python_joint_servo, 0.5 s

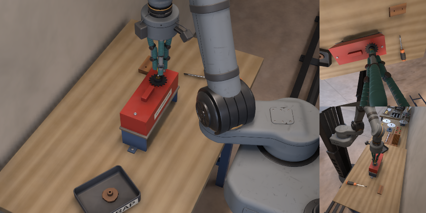R joints -21 61 22 109 -16 57 -85, 463 -161 191, -1 0 -100, 49 -87 0, 16. Torso joints 801. Base. Camera 70 694 1059, 28 -61 -74, -91 -42 0
arm.servo_j([-0.367, 1.067, 0.377, 1.911, -0.272, 1.002, -1.477])
arm.gripper.move(0.016)
torso.move(0.801)
base.move(0.000, 0.000, 0.000)

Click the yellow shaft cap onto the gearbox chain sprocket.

arm.servo_j([-0.378, 1.073, 0.436, 1.924, -0.238, 0.911, -1.449])
arm.gripper.move(0.000)
